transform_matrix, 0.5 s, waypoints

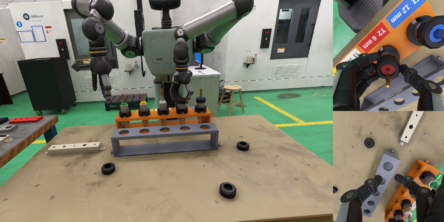R 597 -258 268, 0 1 -100, -87 -49 -1, 23, tips 0 -21 145, 23 103 129, 0 20 147, -23 103 129. L 383 55 168, 0 -1 -100, 68 74 -1, 45, tips 0 31 145, 23 -25 146, 0 -32 147, -23 -25 146. Base. Camera 1265 -28 450, -93 0 -36, 2 100 -5
right matrix: 0.493 -0.870 0.003 0.597 -0.870 -0.493 0.010 -0.258 -0.008 -0.007 -1.000 0.268; gripper: 0.023; thumb: 0.000 -0.021 0.145; index: 0.023 0.103 0.129; middle: 0.000 0.020 0.147; ring: -0.023 0.103 0.129
left matrix: -0.736 0.677 -0.003 0.383 0.677 0.736 -0.005 0.055 -0.001 -0.006 -1.000 0.168; gripper: 0.045; thumb: 0.000 0.031 0.145; index: 0.023 -0.025 0.146; middle: 0.000 -0.032 0.147; ring: -0.023 -0.025 0.146
base: 0.000 0.000 0.000

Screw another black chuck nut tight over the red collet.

right matrix: 0.493 -0.870 0.003 0.597 -0.870 -0.493 0.009 -0.257 -0.006 -0.007 -1.000 0.268; thumb: 0.000 -0.022 0.145; index: 0.023 0.102 0.129
left matrix: 0.327 0.945 -0.003 0.382 0.945 -0.327 -0.010 0.054 -0.010 0.000 -1.000 0.169; gripper: 0.031; thumb: 0.000 0.022 0.143; middle: 0.000 -0.023 0.146
base: 0.000 0.000 0.001
